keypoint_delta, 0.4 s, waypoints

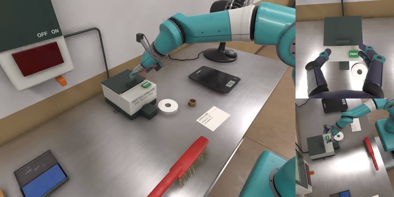R -40 316 550, -48 76 43, 68 1 73, 63, tips 0 -39 122, 10 38 123, -10 38 123. Camera 492, -2 63 78, 100 3 0

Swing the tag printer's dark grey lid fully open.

R489507503502503500510501504t500500500i500500500m500500500
